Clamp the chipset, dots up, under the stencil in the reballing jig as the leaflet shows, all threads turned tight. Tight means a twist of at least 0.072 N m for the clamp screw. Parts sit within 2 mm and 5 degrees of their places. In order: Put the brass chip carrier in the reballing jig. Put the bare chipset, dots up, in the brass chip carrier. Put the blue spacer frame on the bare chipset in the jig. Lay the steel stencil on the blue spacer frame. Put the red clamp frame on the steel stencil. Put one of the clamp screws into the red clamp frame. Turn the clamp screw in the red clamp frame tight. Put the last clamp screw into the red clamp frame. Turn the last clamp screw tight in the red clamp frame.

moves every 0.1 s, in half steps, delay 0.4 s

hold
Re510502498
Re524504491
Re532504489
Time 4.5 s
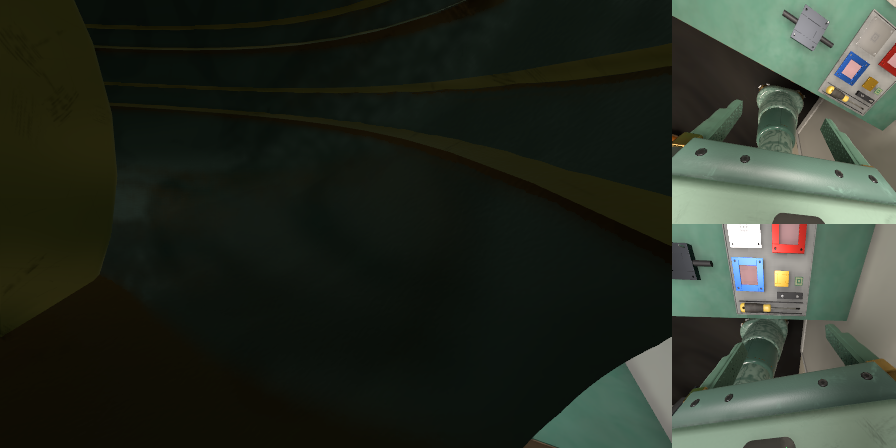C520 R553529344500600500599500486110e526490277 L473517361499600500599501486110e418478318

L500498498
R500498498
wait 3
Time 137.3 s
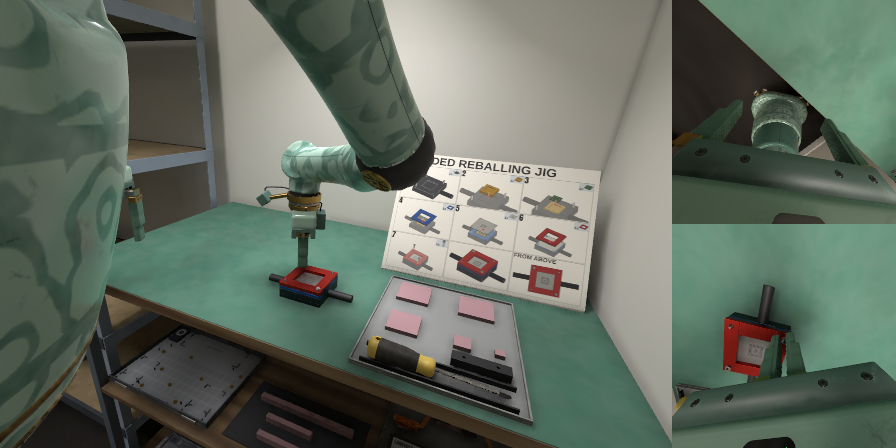C520 R487587411500600500503500600008e518517347 L397567387499600500599501511110e341518344

R500498498500616500500
R500498498500618500500
R502498498498618500500
R502498498498618500500
R500498498500618500500
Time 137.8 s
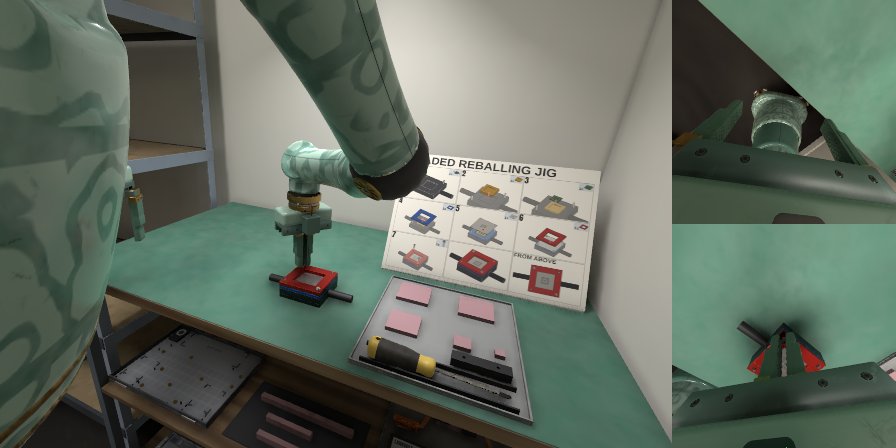C520 R487587411500600500586500551008e516519345 L397567387499600500599501511110e341518344

R500498498500616500500
R502498498500618500500
R502498500498618500500
R502498500498616500500
R502498500500608498500
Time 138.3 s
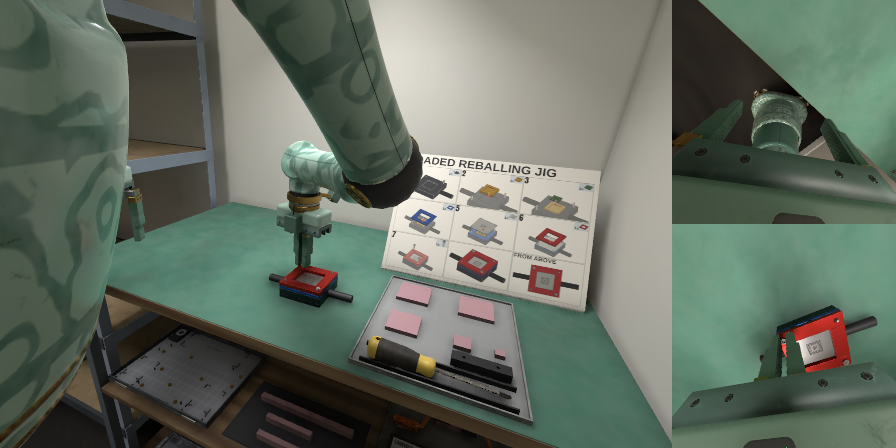C520 R487588411500600500577500436008e514521344 L397567387499600500599501511110e341518344

R502498500500570498500
hold
hold
hold
R502498500502450500510
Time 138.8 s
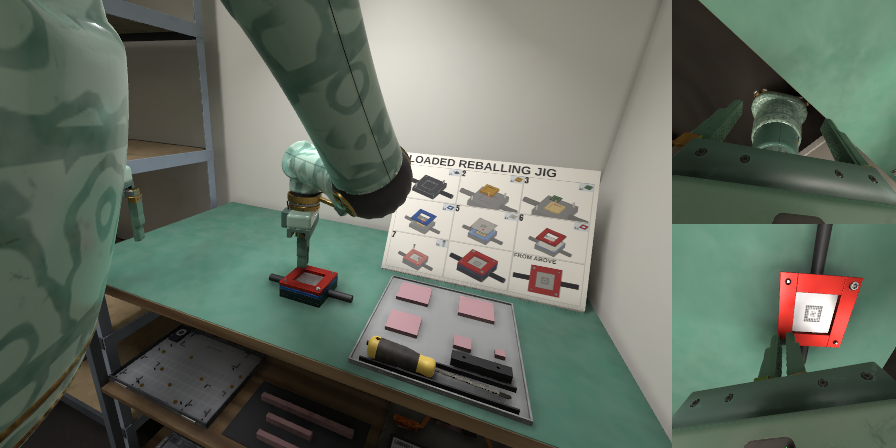C520 R487588410500600500479500402008e511524342 L397567387499600500599501511110e341518344

R502498500502400500507
R500498500500380500500
R498500498500380500500
R500500498500382500500
R500498500500382500500
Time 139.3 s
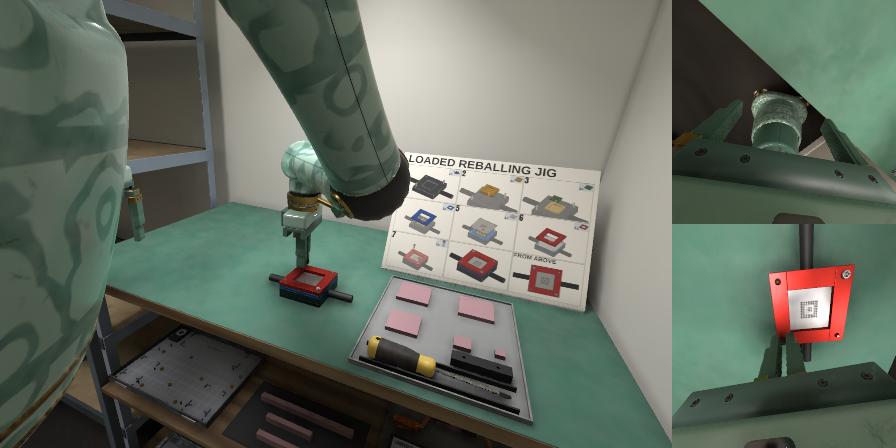C520 R487588410500600500482500402008e511524342 L397567387499600500599501511110e341518344

R500498500500382500500
R500500498500384502500
R498500498502382502500
R498498500502382500500
R500498500500382500500
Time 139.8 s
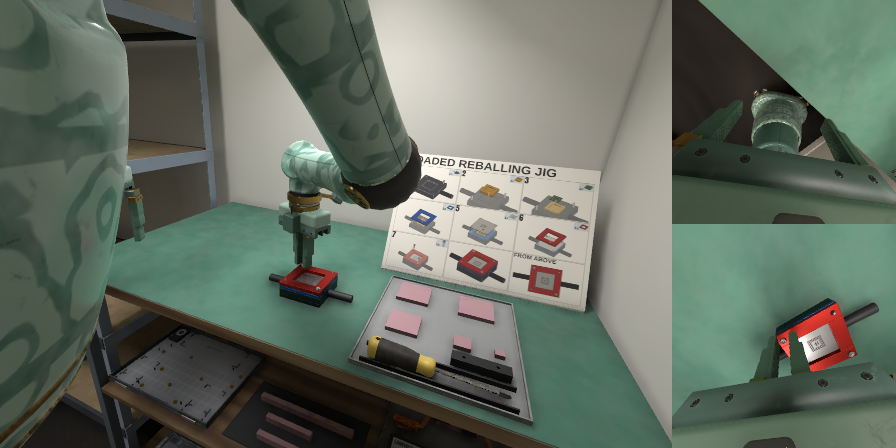C520 R487587411500600500581500442015e514521344 L397567387499600500599501511110e341518344

R500500500500384500500
R500500500502384500500
R500498498502382500500
R500498498500380500500
R500498500500382500500
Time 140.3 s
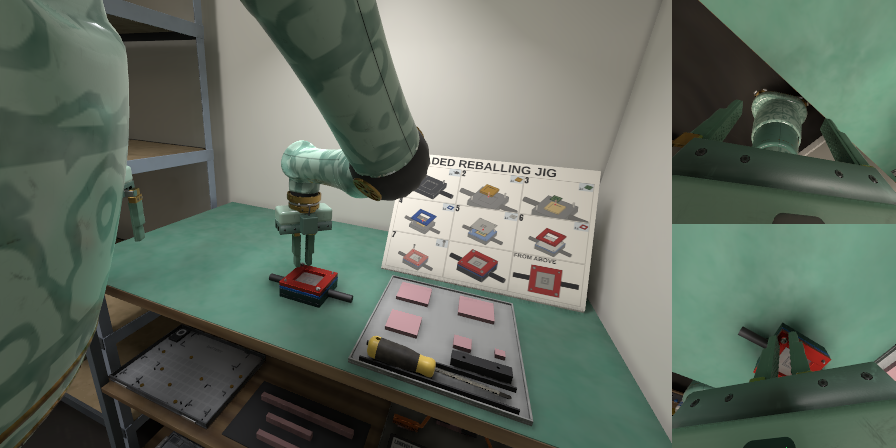C520 R487587410500600500588500548015e516518345 L397567387499600500599501511110e341518344

R500500500500382500500
R500498500502382500500
R500498498502384500500
R500500498500382500500
R500500500500382500500
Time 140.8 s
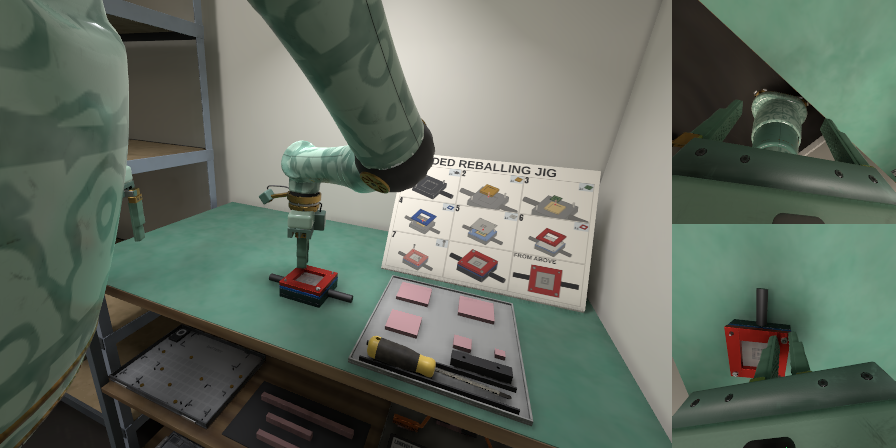C520 R487587410500600500496500600015e518516347 L397567387499600500599501511110e341518344

R500498500502384502500
R500498500502382502500
R500500498500382500500
R500500498500382500500
R500500500502390500500
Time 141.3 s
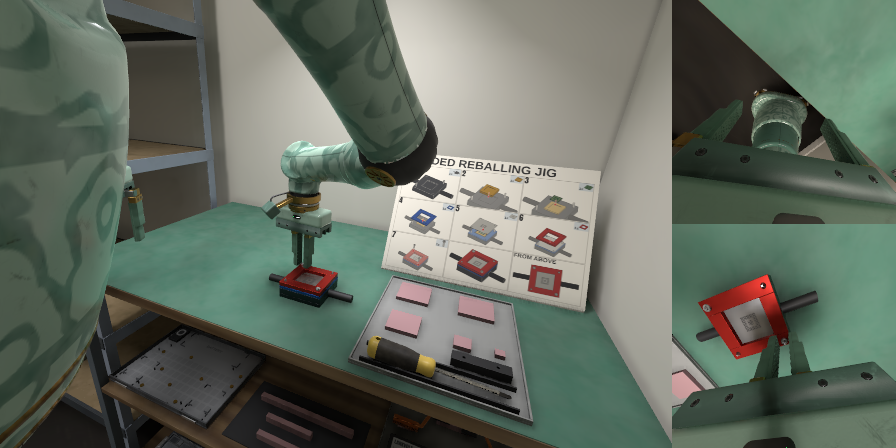C520 R487588411500600500408500540015e519515348 L397567387499600500599501511110e341518344

R500498500502430500500
R500498500500476500500
hold
hold
R498498498500550500485
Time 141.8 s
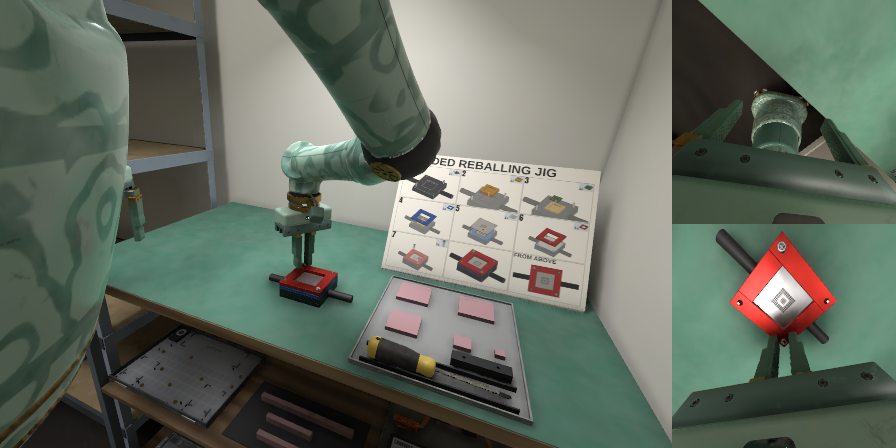C520 R487588410500600500423500437015e520513348 L397567387499600500599501511110e341518344

R498498498500600500500
R500500498500616500500
R500500498500618500500
R500500498498618500500
R500500498498620500500
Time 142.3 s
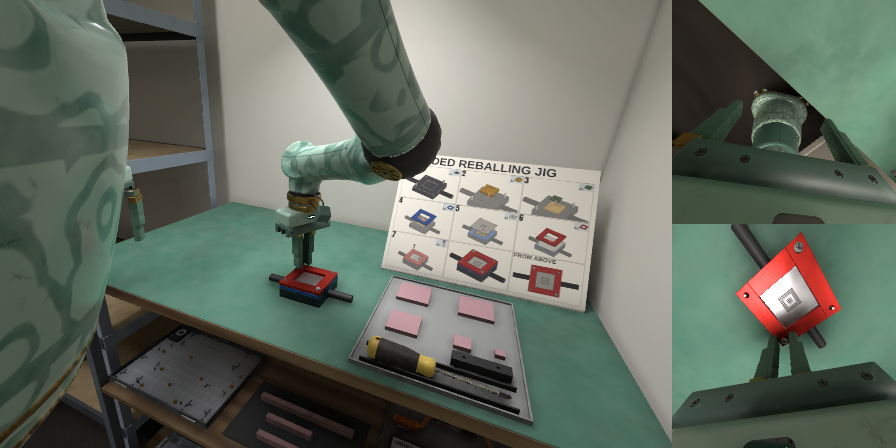C520 R487587411500600500420500440008e520513349 L397567387499600500599501511110e341518344

R500500500500618500500
R500500500500616500500
R500500498498618500500
R500500498498618500500
R500500498498618500500e492512494
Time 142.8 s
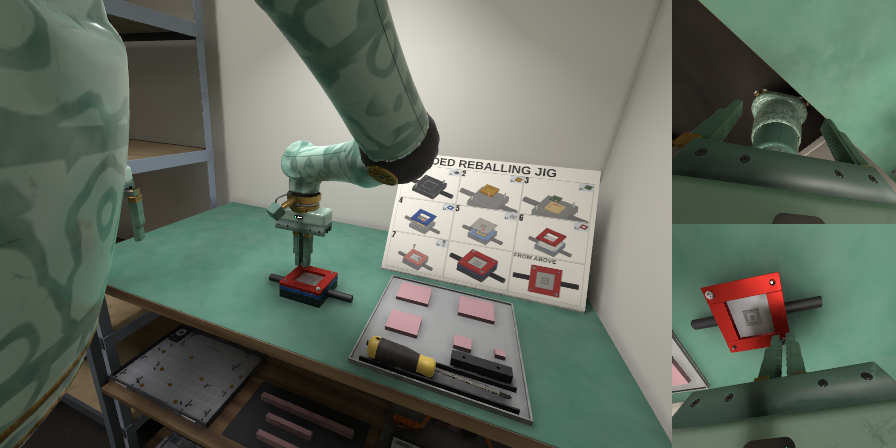C520 R487587411500600500411500546008e519514348 L397567387499600500599501511110e341518344

R500500500498618500500
R500500500498618500500
R500500500500618500500
R500500500500620500500
R500500500500616500500
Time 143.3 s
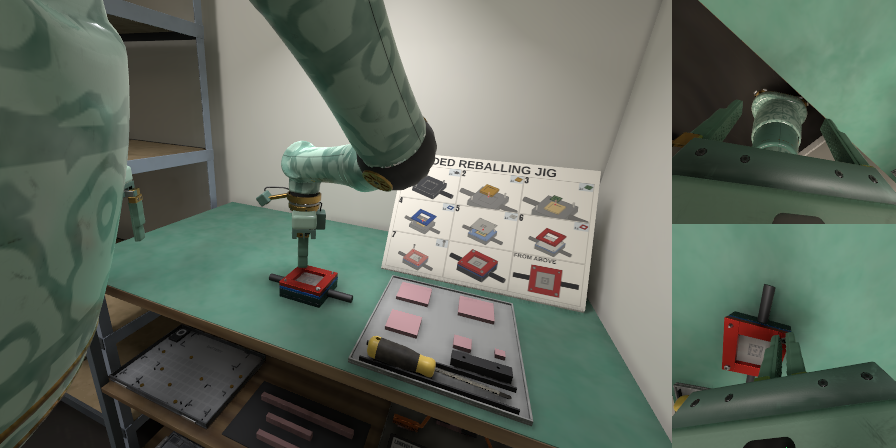C520 R487588411500600500490500600008e518516346 L397567387499600500599501511110e341519344

R500500500498618500500
R500500500498616500500
R502500500500618500500
R502498500500618500500
R502498500500618500500
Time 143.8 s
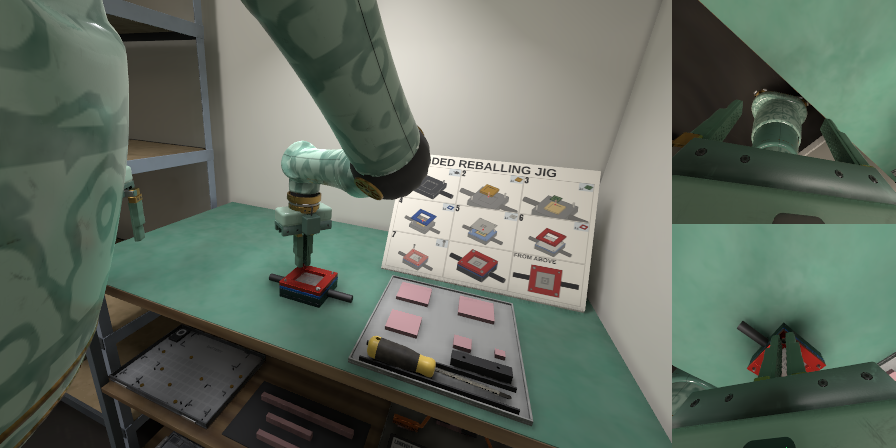C520 R487588411500600500591500542008e516519345 L397567387499600500599501511110e341519344

R502500500500618500500
R502498500500618498500
R502498500500618498500
R502498500500616500500
R502500500500608500500
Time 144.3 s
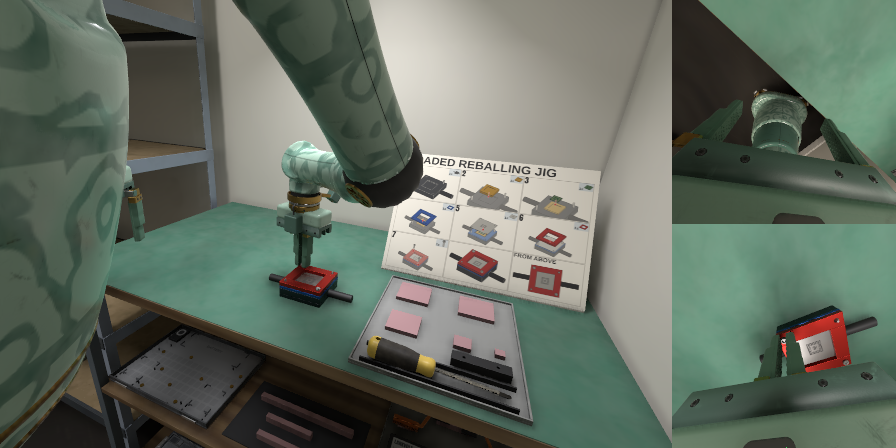C520 R487588411499600500584500446008e514521344 L397567387499600500599501511110e341519344

R502500500500568500500
R502498500500524500500
hold
hold
R502498500500450498510
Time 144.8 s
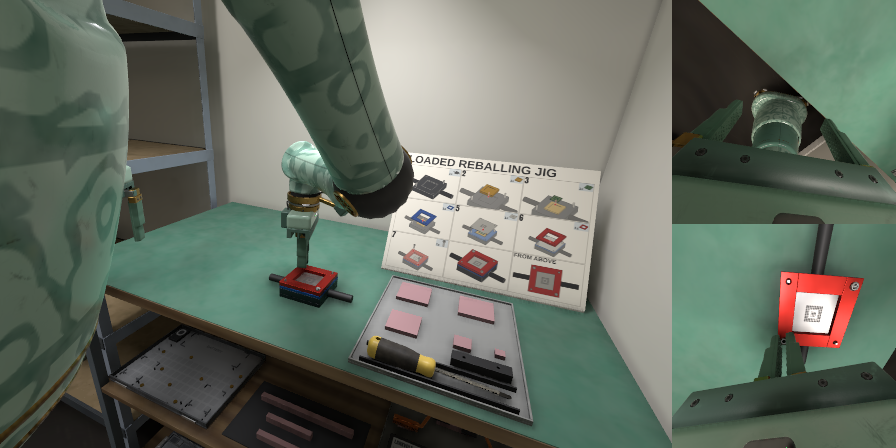C520 R487588410499600500489500401008e512524342 L397567387499600500599501511110e341518344

R502498500500400498507
R498500498500382500500
R498500498500382500500
R500498500502382502500
R500498500500382502500
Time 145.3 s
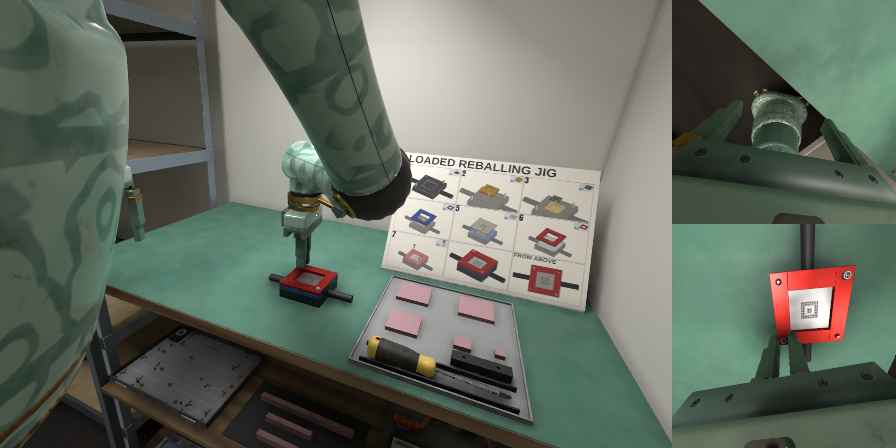C520 R487588411500600500483500401018e512524342 L397567387499600500599501511110e341519344

R500500498500382500500
R500500498500382500500
R498498500502382500500
R498498500502384500500
R500500498500384500500
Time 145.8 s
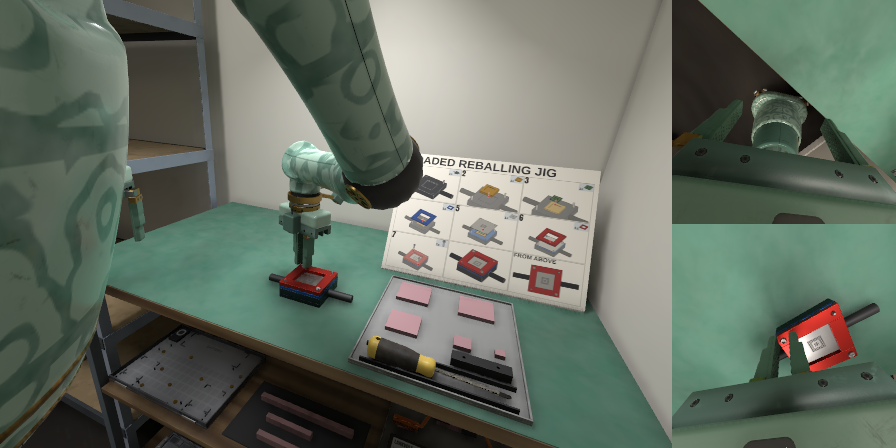C520 R487587411500600500581500442015e515521344 L397567387499600500599501511110e341519344

R500500500500384500500
R500500500500380500500
R500498500500380500500
R500498498500382500500
R500498498502382500500
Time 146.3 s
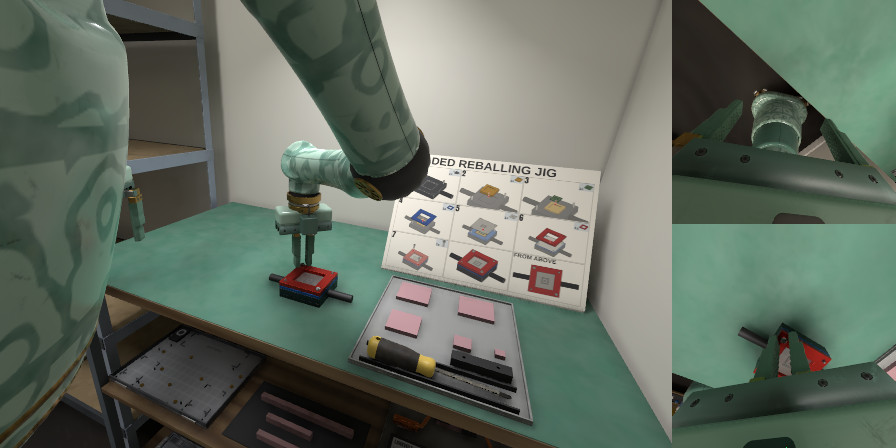C520 R487588410500600500588500547015e517518345 L397567387499600500599501511110e341519344

R500500500502382500500
R500500500500382500500
R500498500500384500500
R500498500500382502500
R500500498500382502500
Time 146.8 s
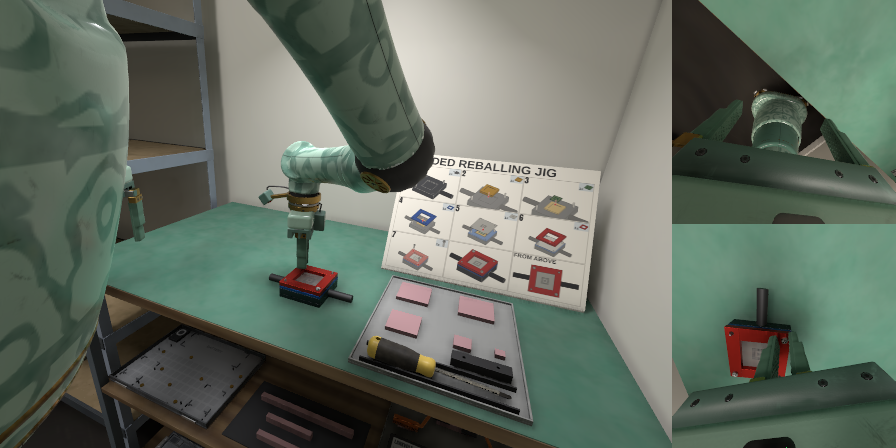C520 R487588410500600500495500600015e518516347 L397567387499600500599501511110e341519344

R500498498502382500500
R500498500502382500500
R500500500502382500500
R500500500500384500500
R500498498500390500500
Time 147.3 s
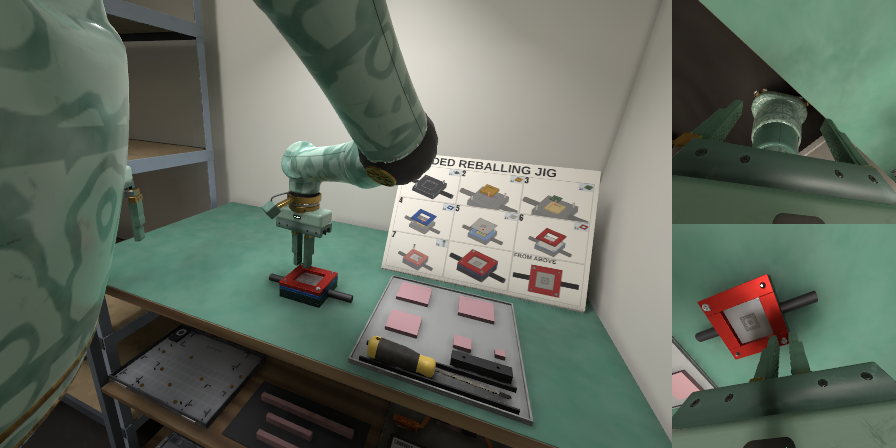C520 R487588410500600499408500539015e519514348 L397567387499600500599501511110e341519344

R498498500500432502500
R500498500500476502500
R500500498500496500500
R500500498
R498500500500508500485
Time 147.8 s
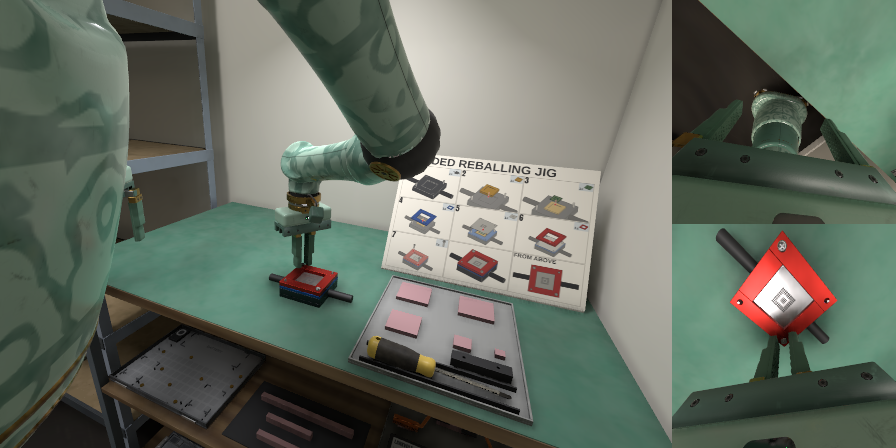C520 R487588410500600500423500437015e520513349 L397567387499600500599501511110e341519344

R500498500500550500500
R500498500500594500500
R500498498500614500500
R500498498500620500500
R500498498498618500500
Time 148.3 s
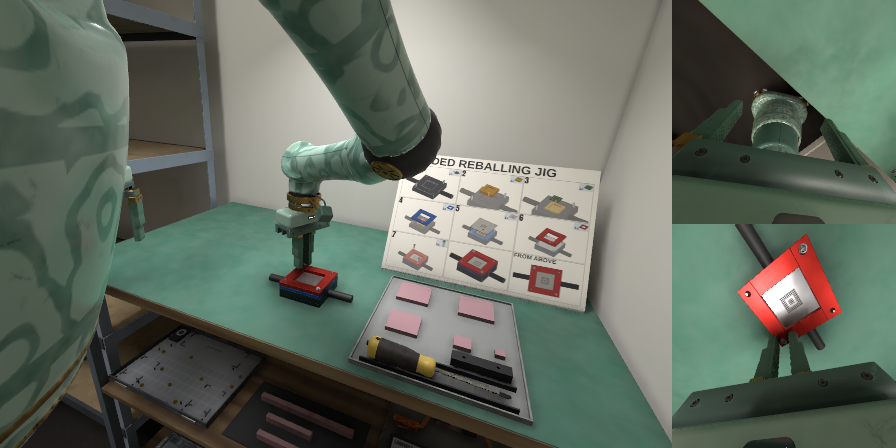C520 R487588410500600500430500429015e520513349 L397567387499600500599501511110e341519344

R500498498498616500500
R500498498498618500500
R500498498500618500500
R500498498498618500500
R500498498498618500500e490512494
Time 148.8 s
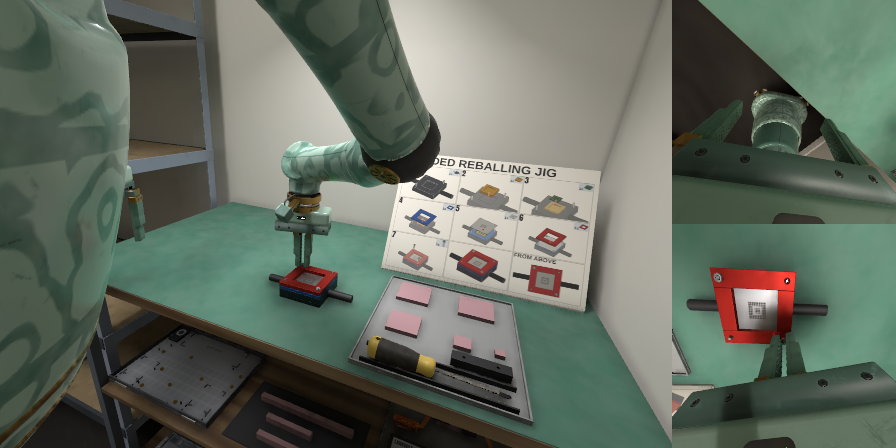C520 R487588411500600500403500524008e519514348 L397567387499600500599501511110e341519344

R500498498498618498500
R500498500498618498500
R500498500500618500500
R500498500500618500500
R500498500500618500500
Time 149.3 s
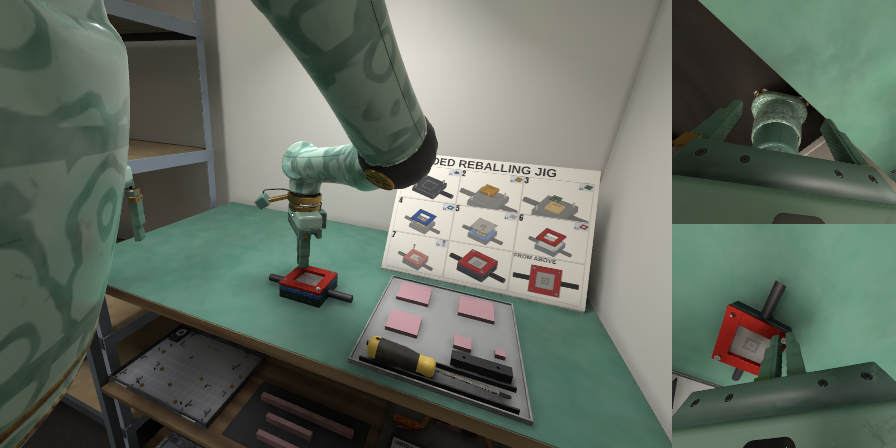C520 R487588411499600500479500598008e518516347 L397567387499600500599501511110e341518344

R500498500500618500500
R500498500500618500500
R500498500500616500500
R502498500500618500500
R502498500500618500500
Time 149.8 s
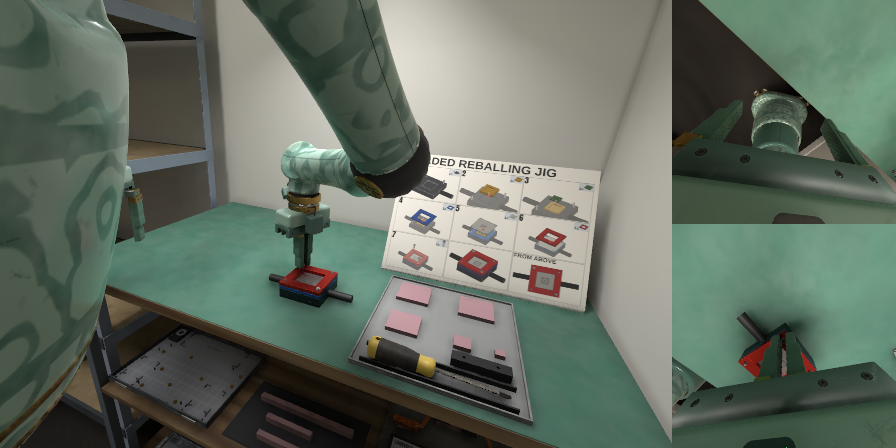C520 R487588410500600500579500561008e516518345 L397567387499600500599501511110e341518343

R502498500500618500500
R502498500500616500500
R502498500500618500500
R502498500500618500500
R502498500500616500500
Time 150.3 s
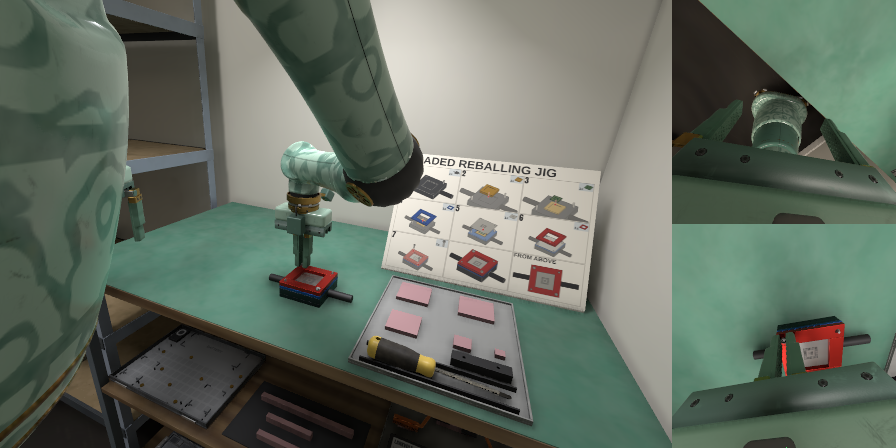C520 R487588410500600500589500455008e514521344 L397567387499600500599501511110e341518343

R502498500500610500500
R502498500500570500500
hold
hold
hold
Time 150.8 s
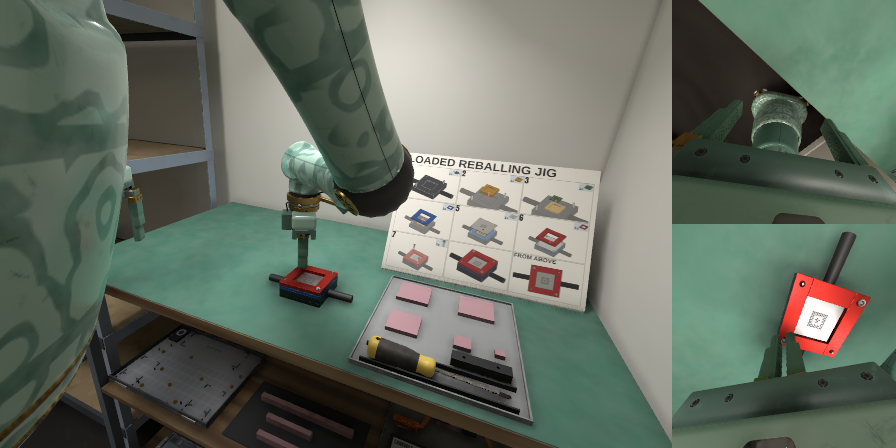C520 R487588410499600500500500400008e512524342 L397567387499600500599501511110e341518343

R502498500500450498510
R502498500500400498507
R502498498500382500500
R500500498500382500500
R498500498500382500500
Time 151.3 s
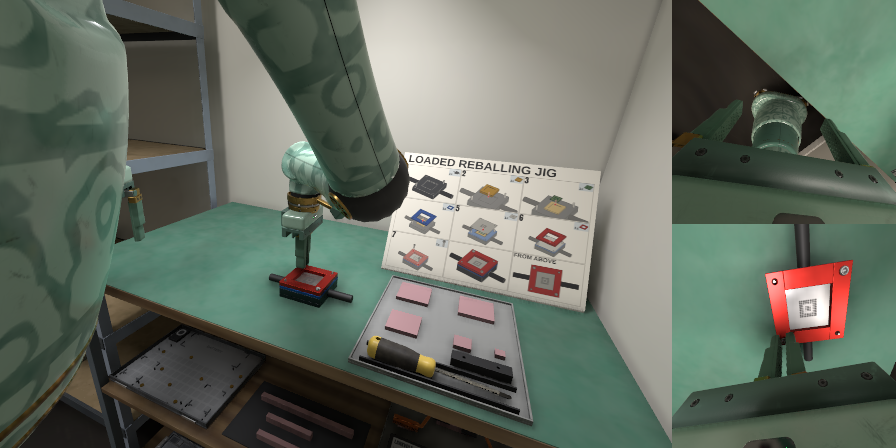C520 R487588411499600500469500405008e511524342 L397567387499600500599501511110e341518343

R498498500500382502500
R500498500500382502500
R500500498502382500500
R500500498502382500500
R500498500500384500500
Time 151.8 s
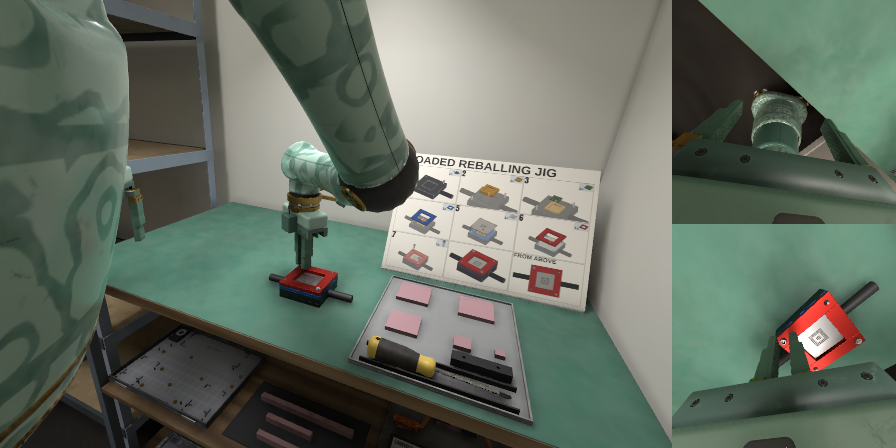C520 R487588410500600500566500425015e514522344 L397567387499600500599501511110e341518343

R500498500500382500500
R500500500500382500500
R500500500500382500500
R500498500500382500500
R498498498502382500500
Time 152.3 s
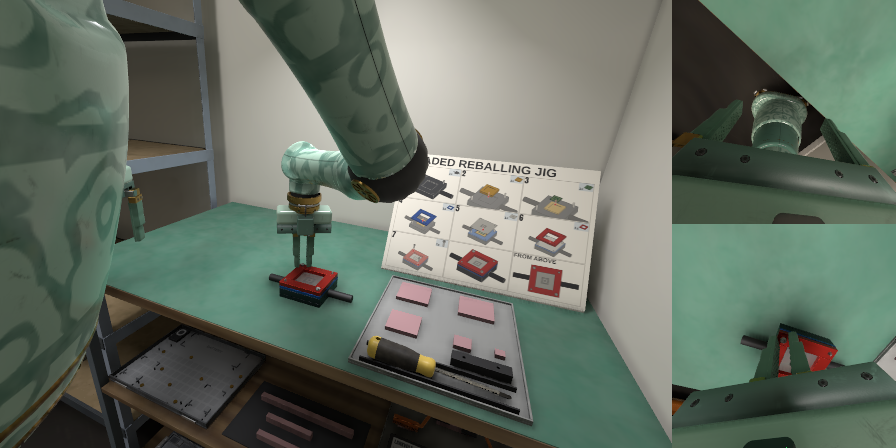C520 R487588410500600500596500527015e516519345 L397567387499600500599501511110e341518343

R498498498502382502500
R500500498500382500500
R500500500500382500500
R500498500502384500500
R500498500502382500500
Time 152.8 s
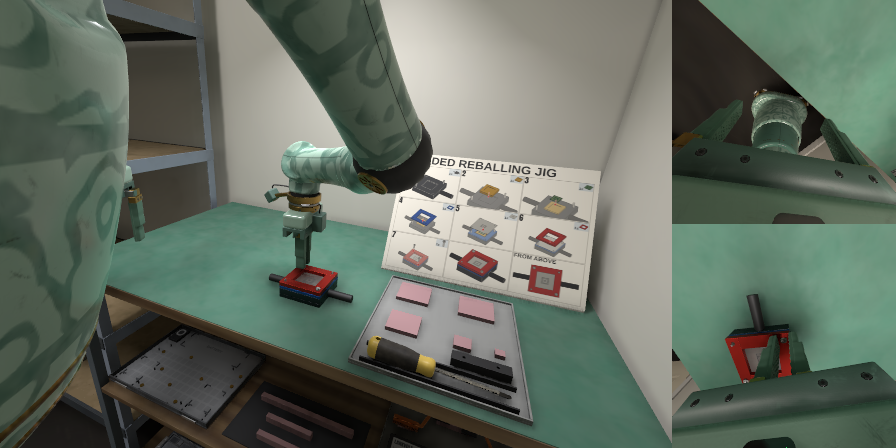C520 R487588411500600500518500598015e517517346 L397567387499600500599501511110e341518343

R500500498500382500500
R500500500500382500500
R500498500502384502500
R500498498502384502500
R500498498500382500500
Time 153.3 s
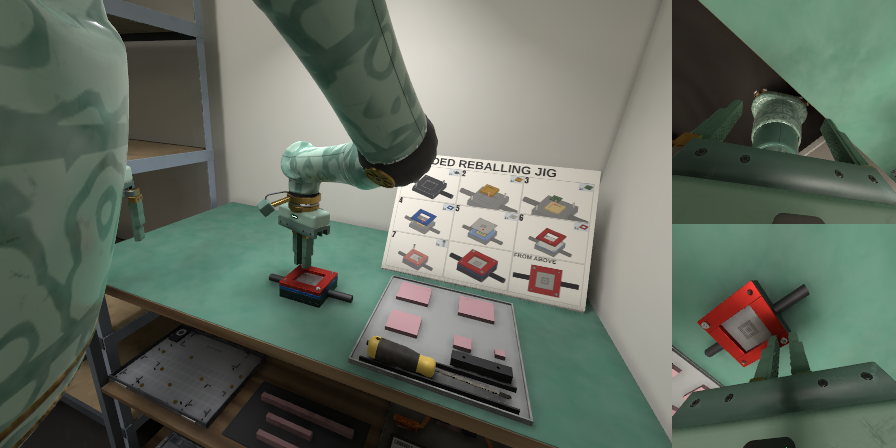C520 R487588410500600500419500559015e519515347 L397567387499600500599501511110e341518344

R500500500500390500500
R500500500500432500500
R500498500500476500500
hold
hold
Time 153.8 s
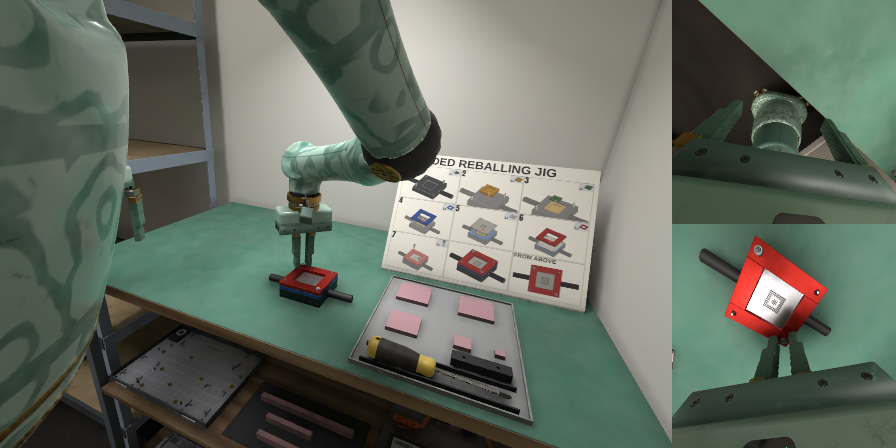C520 R487588410500600500407500464015e520513348 L397567387499600500599501511110e341518343

R500500498500550500485
R500500498500600500500
R500500500500618500500
R500500500500618500500
R500500500500618500500
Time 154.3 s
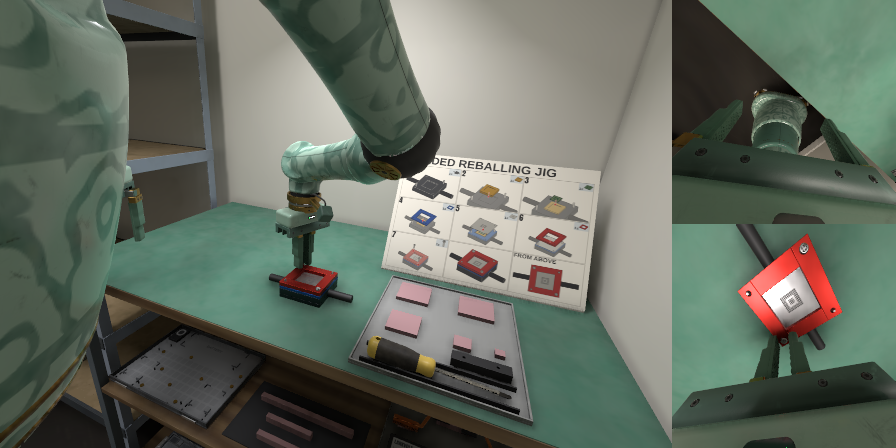C520 R487588411500600500430500429015e520513349 L397567387499600500599501511110e341518343

R500500500498618500500
R500500500498618500500
R500500500500616498500
R500498500500616498500
R500498500498618500500
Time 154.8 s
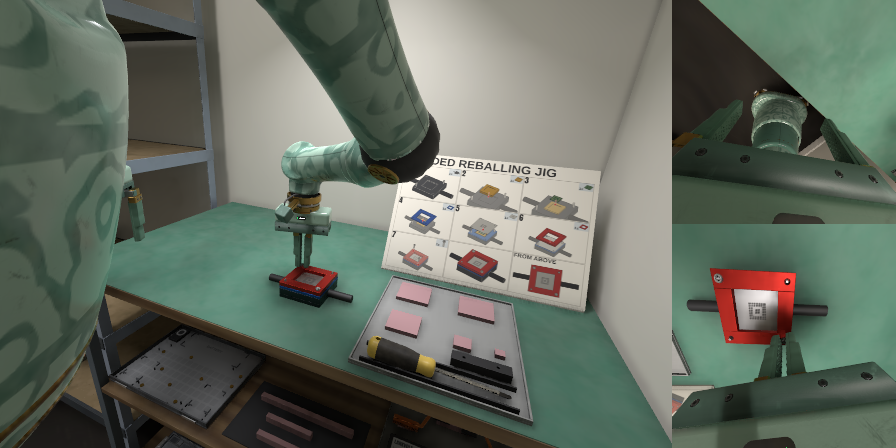C520 R487588410500600500401500513008e519514348 L397567387499600500599501511110e341518343

R500498500498618500500
R502498500500620500500
R502498500500618500500
R502498498498618500500
R502498498498618500500e492512494
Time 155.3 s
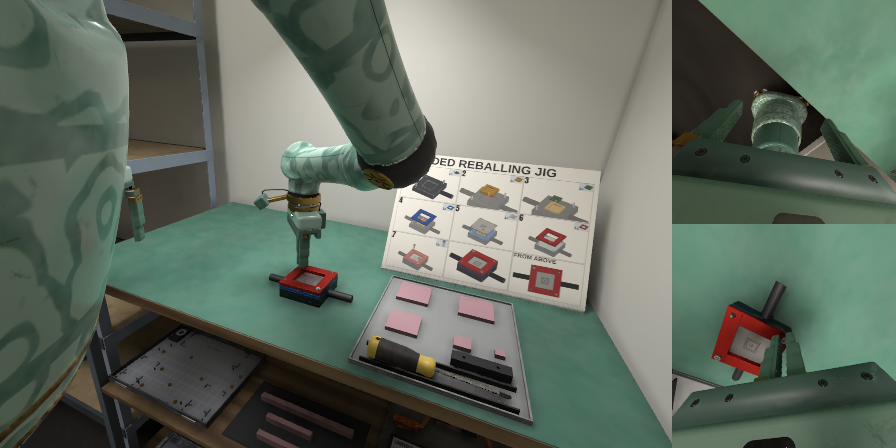C520 R487588410500600500479500598008e518516347 L397567387499600500599501511110e341518344

R502498498498618500500
R500498498500618498500
R500498498500618498500
R500498498498616500500
R502498498498618502500
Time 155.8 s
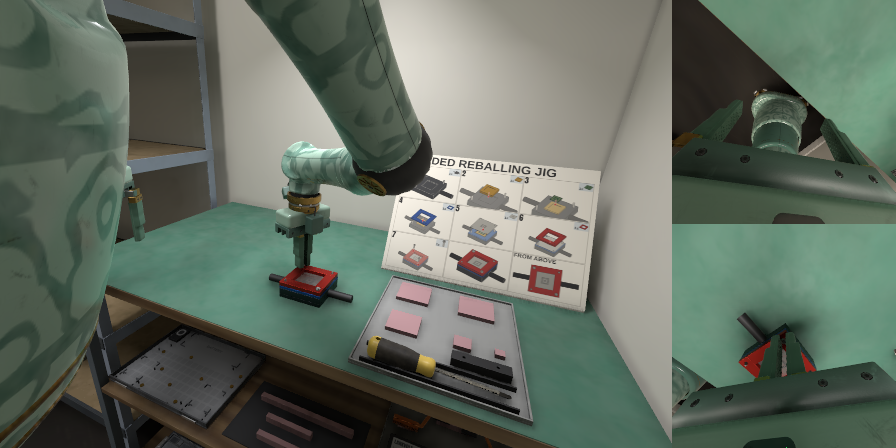C520 R487588411499600500572500569008e517518346 L397567387499600500599501511110e341518343

R502498498500618500500
R500498498500618500500
R500498498500618500500
R500498498500618500500
R502498498500616500500
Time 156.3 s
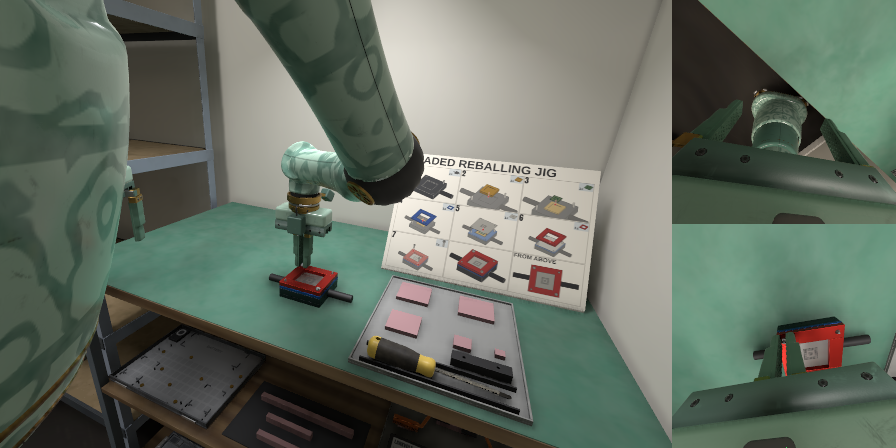C520 R487588411500600500589500455008e515520344 L397567387499600500599501511110e341518344

R502498500498610500500
R502498500498568500500
hold
hold
hold
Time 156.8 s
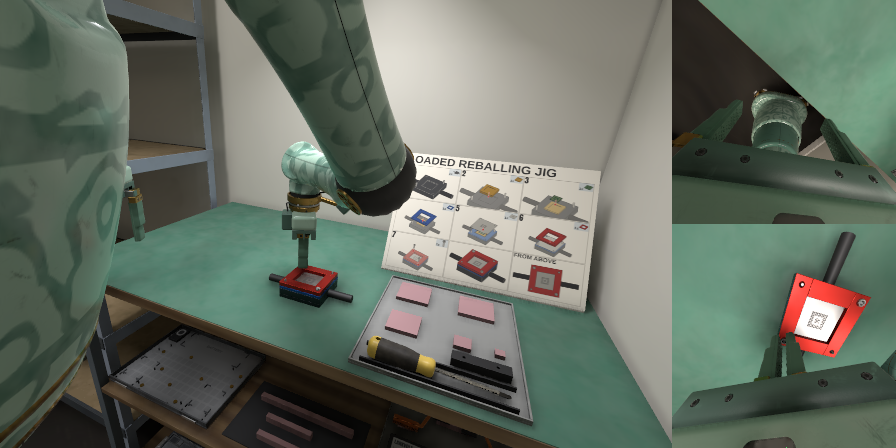C520 R487588410500600500509500400008e512523342 L397567387499600500599501511110e341518344

R500498500502452498510
R500498500502402500507
R500498500500384500500
R500500498500384500500
R500500498500384500500
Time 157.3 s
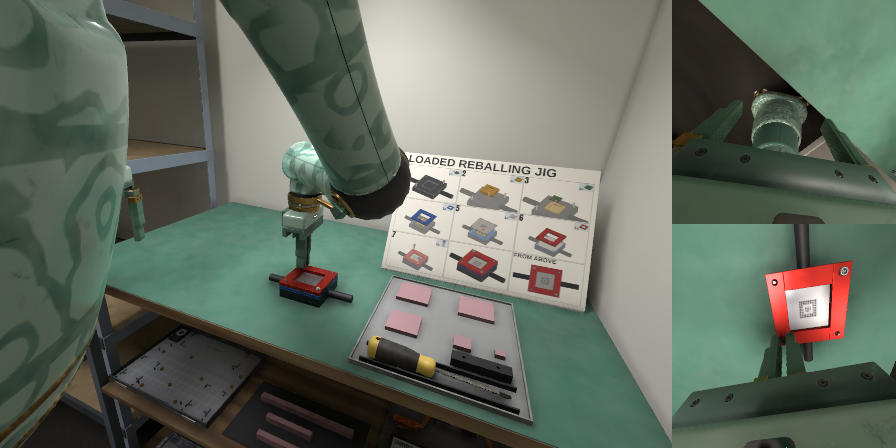C520 R487588410499600500469499405008e511524342 L397567387499600500599501511110e341518344

R498498500502386500500
R500498500502384500500
R500500498500384500500
R498500498500386500500
R500498500500386500500
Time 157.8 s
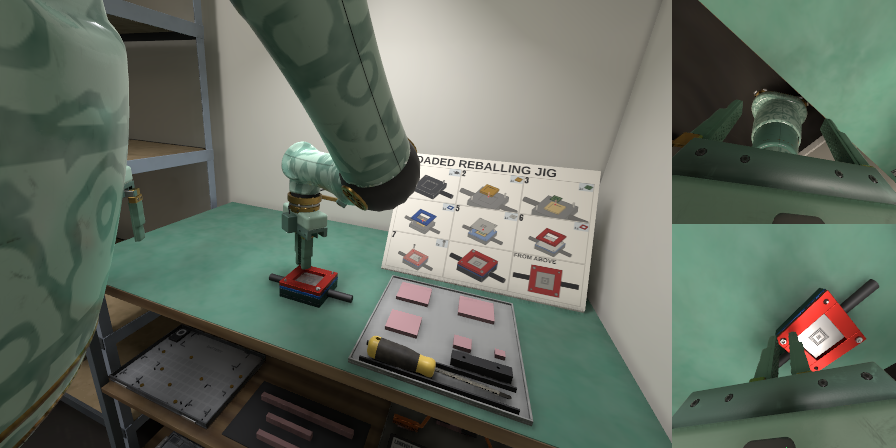C520 R487588410500600500564500423015e514521344 L397567387499600500599501511110e341518344

R500498500500386500500
R500500500500384500500
R500500498500384500500
R500498500500384500500
R500498500500386500500
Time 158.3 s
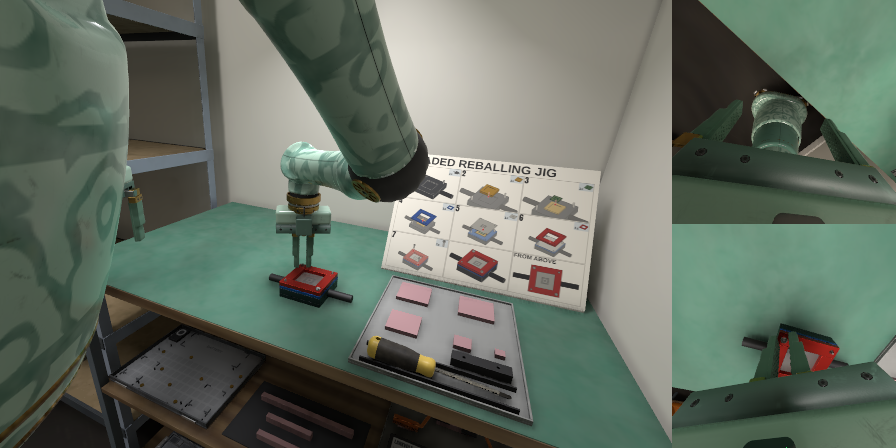C520 R487588410500600500598500522015e516519345 L397567387499600500599501511110e341518344

R500500498500386500500
R500500498502386502500
R500498500502384502500
R500498500502386500500
R500498500500384500500
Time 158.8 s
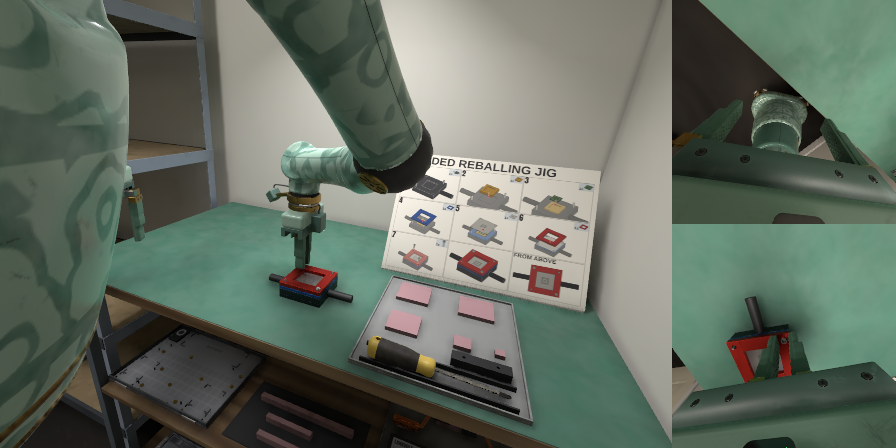C520 R487588411500600500524500597015e517517347 L397567387499600500599501511110e341518344

R500500498500384500500
R500500500502386500500
R498498500502386500500
R500498500500384500500
R500500498500386500500
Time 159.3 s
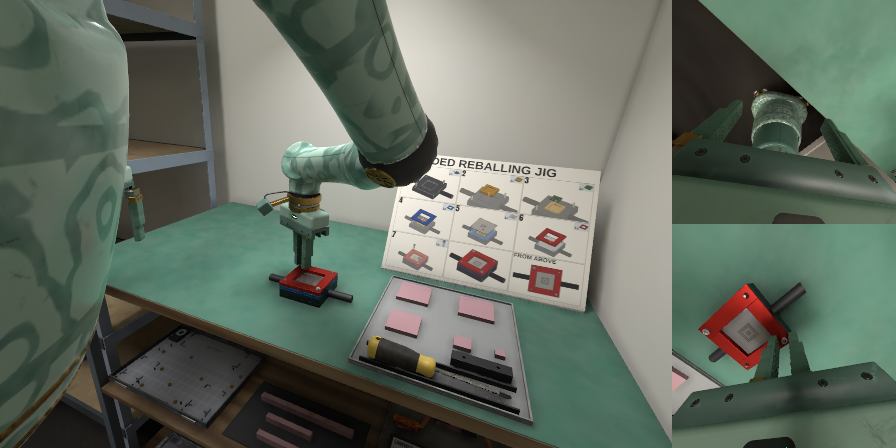C520 R487588410500600500425500566015e519515348 L397567387499600500599501511110e341518344

R500500498502392500500
R500498500502432502500
hold
R500498500500498500500
hold
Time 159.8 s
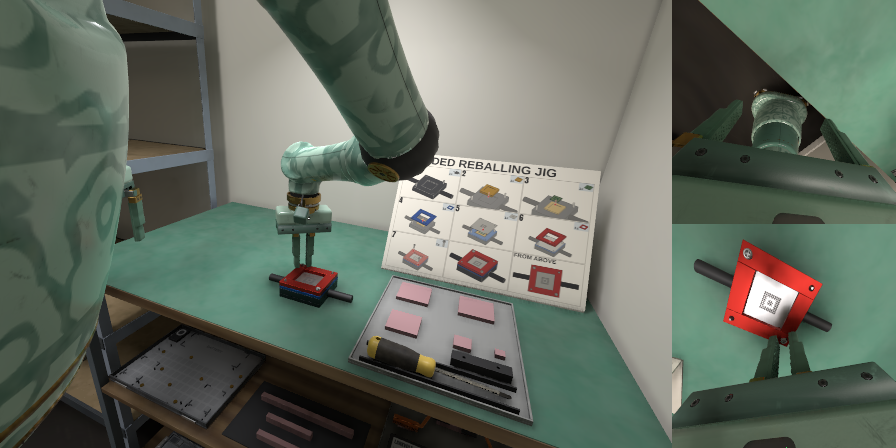C520 R487588410500600500407500464015e519513349 L397567387499600500599501511110e341518344

R500500500500508500485
R500500498500550500500
R500500498498592500500
R500500498498610500500
R500500498500616500500
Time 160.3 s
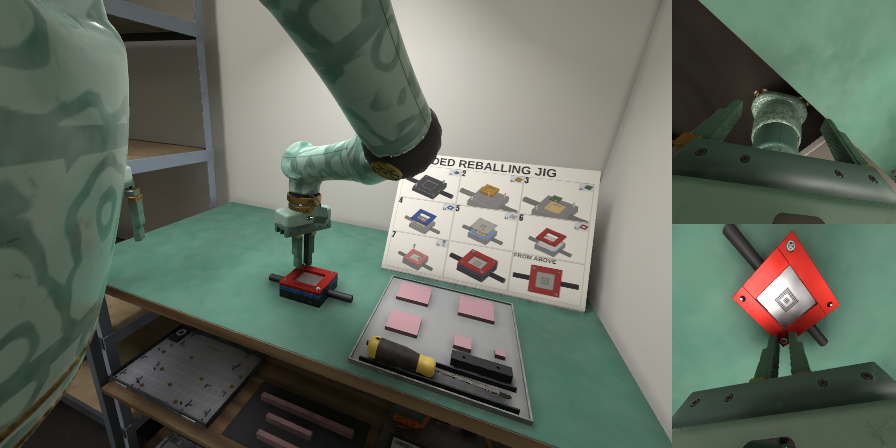C520 R487588411500600500422500438015e520513349 L397567387499600500599501511110e341518344

R500500498500616500500
R500500498498616500500
R500500498498614500500
R500500498498616500500
R500500498498616500500
